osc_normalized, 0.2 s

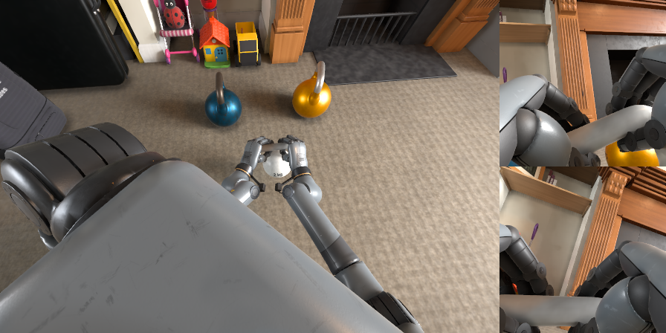R 508 216 272, 38 75 -55, 58 27 77, 6, tips 12 28 123, 24 51 123, 6 48 121, -13 49 121. L 475 249 257, 84 -13 -52, -51 -50 -70, 9, tips 17 -30 123, 25 -60 125, 6 -51 123, -13 -51 121. Camera 101 41 902, 36 29 -89, 63 -77 0

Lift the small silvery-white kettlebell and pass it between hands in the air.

[0.000, 0.000, 0.000, 0.000, 0.000, 0.000, 0.95, -0.030, -0.131, 0.037, 0.006, 0.062, 0.025, 0.000, 0.009, 0.002, 0.000, 0.000, 0.000, -0.003, -0.002, 0.010, 0.000, 0.000, 0.000, 1.00, 0.005, -0.030, -0.013, 0.000, 0.016, -0.006, 0.000, 0.008, -0.003, 0.000, 0.000, 0.000]
